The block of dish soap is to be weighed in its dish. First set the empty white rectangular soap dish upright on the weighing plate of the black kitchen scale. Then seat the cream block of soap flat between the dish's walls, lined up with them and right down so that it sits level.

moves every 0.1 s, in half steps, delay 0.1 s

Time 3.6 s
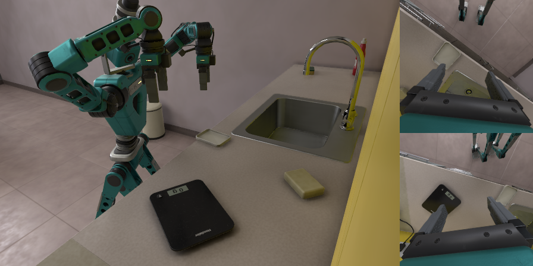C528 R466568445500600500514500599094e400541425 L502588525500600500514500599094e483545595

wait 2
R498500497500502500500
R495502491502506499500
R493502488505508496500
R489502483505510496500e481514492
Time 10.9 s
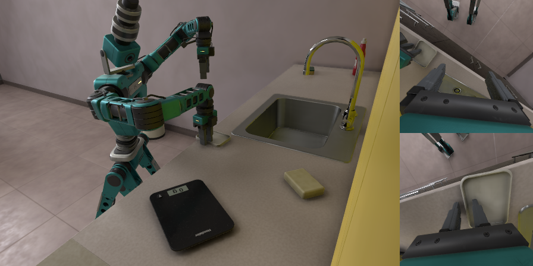C528 R500638492500600500565500576030e458577431 L502586555500600500514500599094e479547623

hold
hold
hold
R500498500
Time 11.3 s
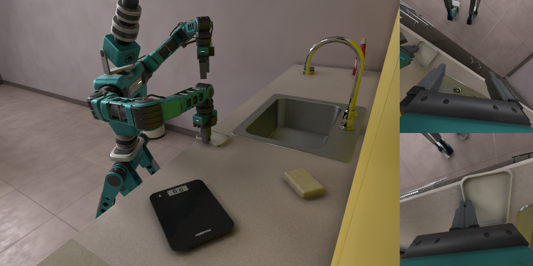C528 R500638492500600500565500576004e458577431 L502586555500600500514500599094e479547623

R500486500e498488501
R499470498e494480499
R496446485500502500500e484478489
R493430465500504500500e473476481
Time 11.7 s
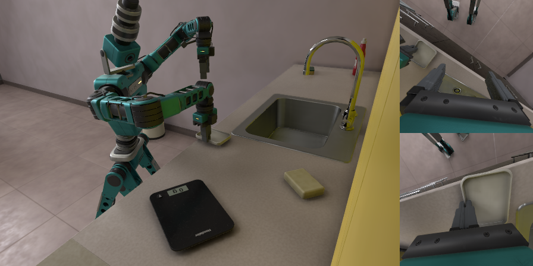C528 R500635492500600499565500576004e458575431 L502586555500600500514500599094e479547623

R486446433500508500500e449484461
R479474408500510500500e431502447
R476492394500512500500e426514446
R475498393500514500500e421518450
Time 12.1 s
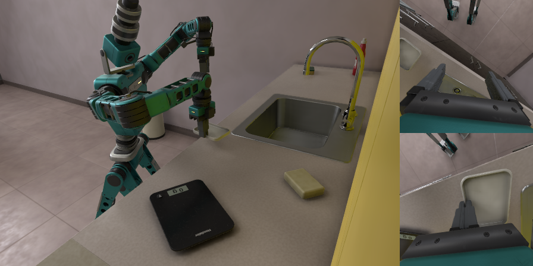C528 R496624475500600500569500572004e443573421 L502586555500600500514500599094e479547623

R475500393500514500500e421518457
R475500393500514500500e425520465
R477500392500514500500e431520473
R477500392498514501500e438520479
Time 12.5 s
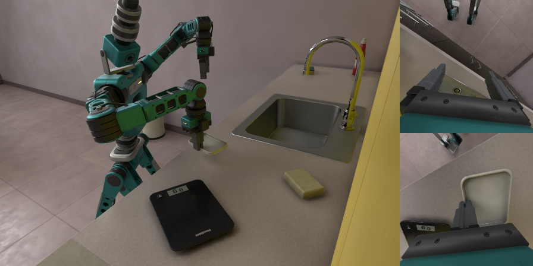C528 R491624451500600500577500564004e427578412 L502586555500600500514500599094e479547623

R477498392498514501500e442518484
R475498393500514500500e445516487
R476498394499514498500
R475500393499514498500
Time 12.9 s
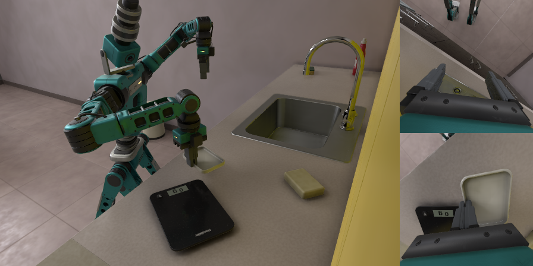C528 R486624427500600500583500555004e415582409 L502586555500600500514500599094e479547623

R478500393500514500500
R477500392500514500500
R475500393498514501500
R476504397497512500500
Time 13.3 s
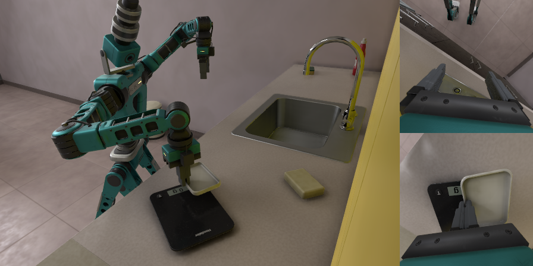C528 R481624403500600501589500546004e409584408 L502586555500600500514500599094e479547623

R481512411499508498500
R487518431
R495520461
R499516486
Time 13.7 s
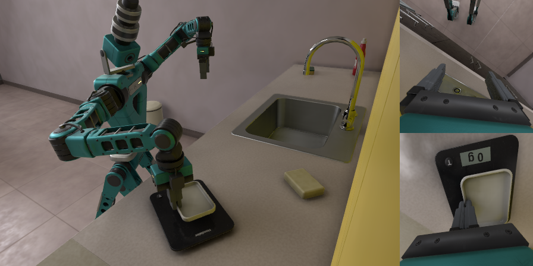C528 R477627385500600500591500542004e408585408 L502586555500600500514500599094e479547623

R500508497
hold
hold
hold
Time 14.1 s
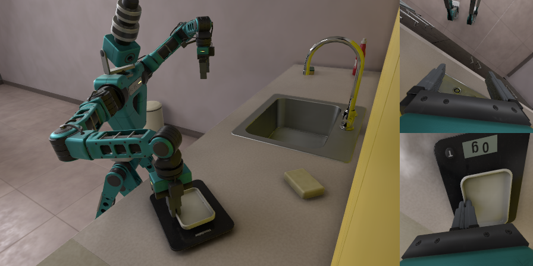C528 R477629384500600500591500542004e408585408 L502586555500600500514500599094e479547623

hold
hold
R501498502
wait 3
R500504500500502500500
R500512500
R500516500500502500500
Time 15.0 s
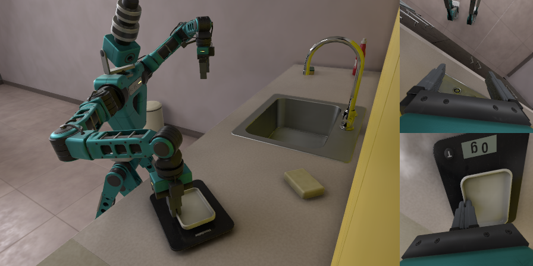C528 R477630384500600500591500541004e408585408 L502586555500600500514500599094e479547623

R500516500
R500512500
R500508500
R500504500
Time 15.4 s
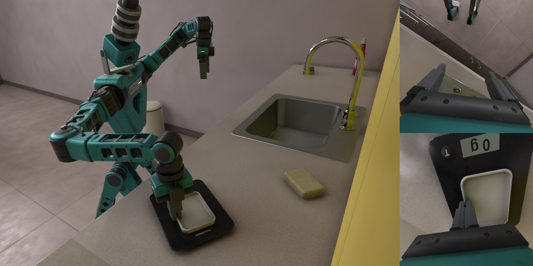C528 R477633384500600500591500541004e408586408 L502586555500600500514500599094e479547623

hold
hold
hold
hold
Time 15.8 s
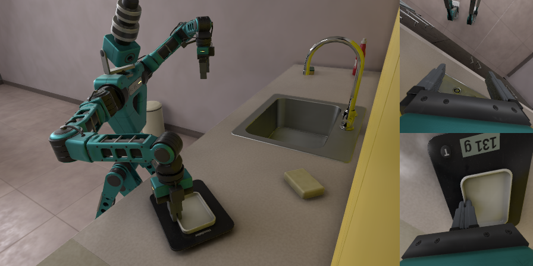C528 R477633384500600500591500541004e408586408 L502586555500600500514500599094e479547623

R499502498
hold
hold
hold
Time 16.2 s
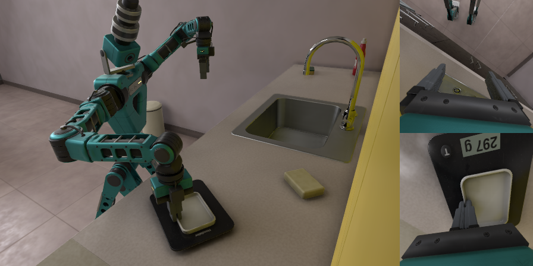C528 R477633384500600500591500541004e408586408 L502586555500600500514500599094e479547623

R498502501500500500520
hold
hold
hold
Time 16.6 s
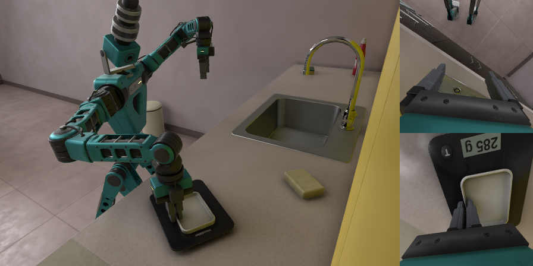C528 R477633384500600500591500541019e407586408 L502586555500600500514500599094e479547623

hold
hold
R500494497
R499484498
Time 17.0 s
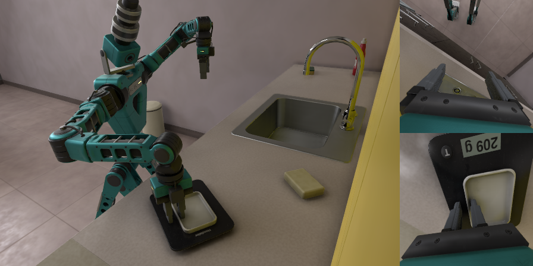C528 R477633384500600500591500541024e408586408 L502586555500600500514500599094e479547623

R508464504500500500540
R521442511497498500540
R547446519492496496540e532474506
R575470528485496491540e541474507
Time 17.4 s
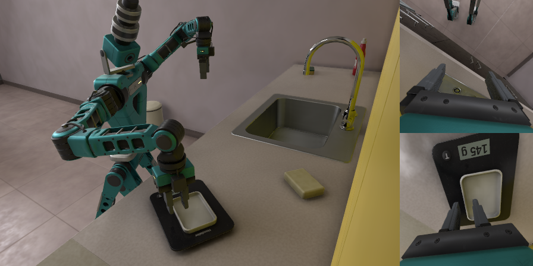C528 R480624386501600498591500541035e410584409 L502586555500600500514500599094e479547623

R593488535479494489540e547480509
R599498540476492486540e553488510
R600500541475490484537
R598498538476490486500
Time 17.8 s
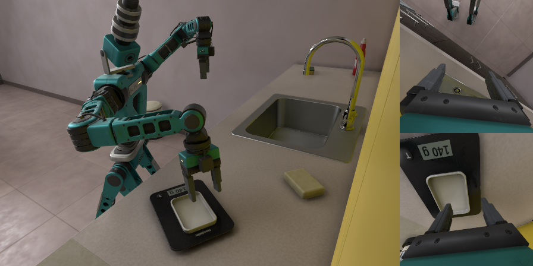C528 R503622395512597480588498547076e424579411 L502586555500600500514500599094e479547623

R598498538476492486500
R601498538475492484500
R599498540475492484500
R599496540475492484500
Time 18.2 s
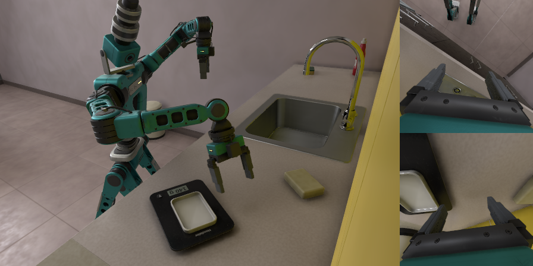C528 R522621403523591466585498552094e435578415 L502586555500600500514500599094e479547623

R599496540475490484500
R599494540476490486500
R598496538476492486500e569496553
R599496540475492484500e569496560
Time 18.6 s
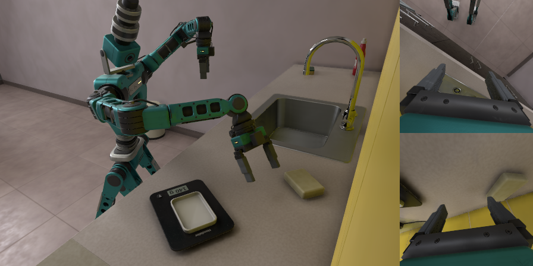C528 R547620413537579451581499559094e454577427 L502586555500600500514500599094e479547623

R597498541477492487500
R595504541485494491500
R583514535
R562526528
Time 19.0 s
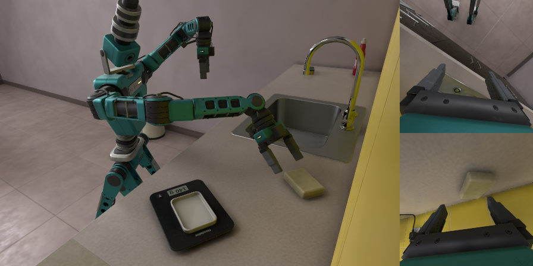C528 R567621422544570444578500562094e470580445 L502586555500600500514500599094e479547623

R538530516499500498500
R516524505
R504512499
R500504500
